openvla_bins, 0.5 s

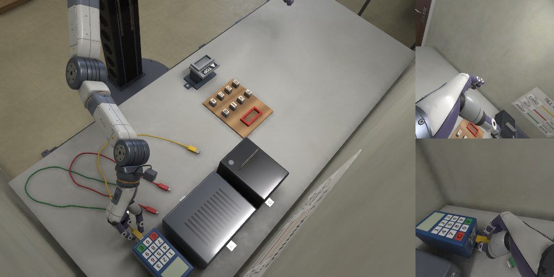R -194 254 905, 33 80 50, -69 57 -45, 3, tips 14 34 124, 16 59 125, 7 45 63, -10 43 56, -22 42 51. L 188 -414 960, -3 98 -21, -98 -7 -17, 96, tips 15 12 123, 21 -106 124, 4 -106 125, -13 -107 122, -28 -104 102. Camera 978, 13 -49 -86

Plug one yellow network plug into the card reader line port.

130 129 128 130 130 128 0 129 133 124 129 123 124 128 128 128 128 128 128 128 128 128 128 128 128 128 128 128 255 128 128 128 128 128 128 128 128 128 128 128 128 128 128 128
